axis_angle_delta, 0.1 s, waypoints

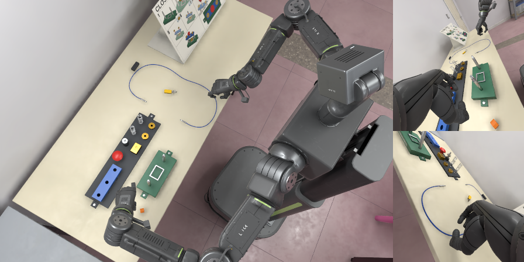R 406 -38 50, 0 0 -100, 84 55 0, 7, tips 14 26 91, 15 53 92, 5 37 62, -8 34 56, -18 33 50. L 389 496 136, -1 -15 -99, -64 76 -11, 15, tips 14 -20 90, 14 -58 91, 6 -37 62, -8 -34 56, -18 -33 50. Base. Camera 184 562 1292, 15 -32 -94, -79 -60 8

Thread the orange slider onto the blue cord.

right position: 0.0 0.0 -0.3; gripper: 0.7; thumb: 0.0 0.0 0.0; index: 0.0 0.0 0.0; middle: 0.0 0.0 0.0; ring: -0.1 0.0 0.0; little: 0.0 0.1 -0.1
left position: -1.1 2.3 -4.6; rotation: 0.82 -0.12 -0.55 4.6; thumb: 0.0 0.1 0.0; index: 0.0 0.0 0.0; middle: 0.0 0.1 0.0; ring: 0.1 0.0 0.0; little: 0.1 0.1 -0.1
base: 0.0 0.0 0.0
